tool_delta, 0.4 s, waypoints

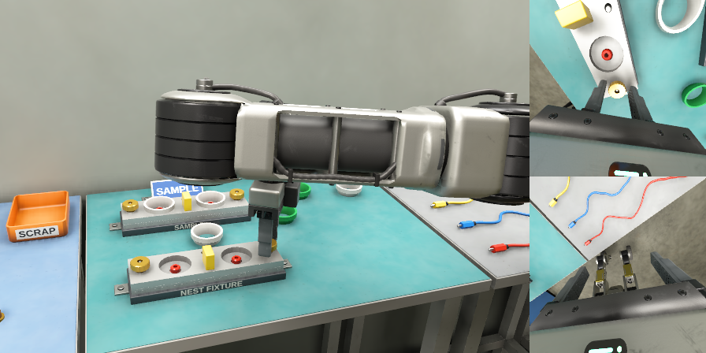R 598 212 774, 0 100 0, 100 0 -6, 110. L 24 438 703, 0 100 0, 22 0 98, 40. Base. Camera 491, 2 41 91, 100 -4 0

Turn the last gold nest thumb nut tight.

R500500500 L500500500500500403500 B500500500
